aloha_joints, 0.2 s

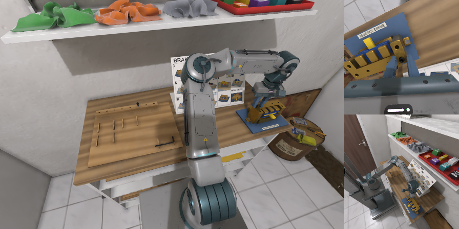R joints 4 59 -87 95 59 85 101, 375 -413 111, 0 0 -100, 30 95 0, 22. Torso joints 462. Base. Head -15 49. Camera -1 129 611, 64 -17 -75, -26 -96 0
[0.072, 1.028, -1.516, 1.654, 1.030, 1.479, 1.760, 0.20, 0.462, 0.000, 0.000, 0.000, -0.266, 0.848]

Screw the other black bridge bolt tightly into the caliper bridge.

[0.068, 1.020, -1.522, 1.648, 1.021, 1.487, 1.765, 0.20, 0.462, 0.000, 0.000, 0.000, -0.263, 0.848]
